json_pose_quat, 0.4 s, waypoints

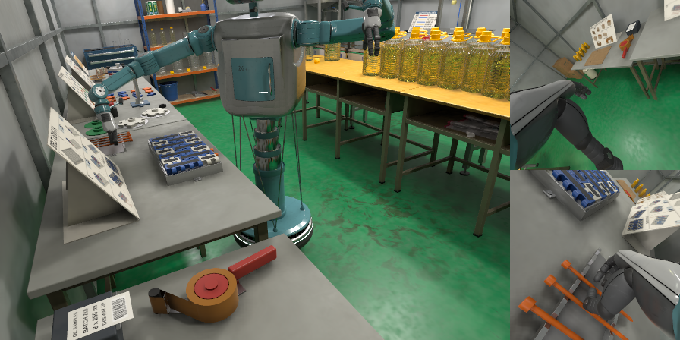R 499 -522 864, -12 -12 -98, 69 70 -18, 7, tips 18 31 107, 18 63 108, 6 43 75. L 304 500 1189, 0 0 -100, -97 -25 0, 96, tips 15 26 116, 21 -120 116, 4 -119 117. Base. Camera 1589 582 1365, -83 -35 -43, -35 93 -8
{"right": {"position": [0.499, -0.522, 0.864], "rotation": [0.034, -0.379, -0.921, 0.081], "gripper": 0.007, "thumb": [0.018, 0.031, 0.107], "index": [0.018, 0.063, 0.108], "middle": [0.006, 0.043, 0.075]}, "left": {"position": [0.304, 0.500, 1.189], "rotation": [0.002, 0.791, -0.611, 0.001], "gripper": 0.096, "thumb": [0.015, 0.026, 0.116], "index": [0.021, -0.120, 0.116], "middle": [0.004, -0.119, 0.117]}, "base": [0.000, 0.000, 0.000]}

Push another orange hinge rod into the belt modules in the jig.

{"right": {"position": [0.499, -0.522, 0.855], "rotation": [0.033, -0.380, -0.921, 0.082], "gripper": 0.006, "thumb": [0.018, 0.031, 0.106], "index": [0.018, 0.062, 0.108]}, "left": {"position": [0.304, 0.501, 1.190], "rotation": [0.002, 0.791, -0.612, 0.001], "thumb": [0.014, 0.026, 0.116]}}
